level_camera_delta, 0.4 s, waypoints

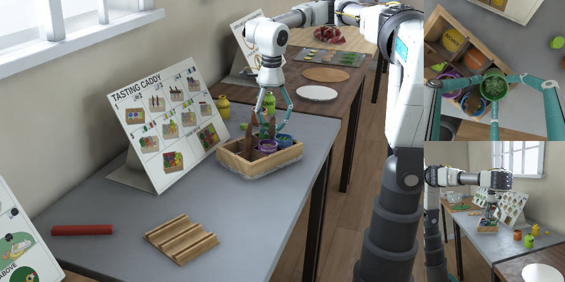R 178 609 1345, 0 100 0, 62 0 78, 49, tips 0 -30 198, 26 16 199, -27 16 199. Base. Camera 693, 0 44 90, 100 0 0

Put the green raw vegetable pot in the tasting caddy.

R500514500500500500487t500502499i496498499m504498499 B500500500
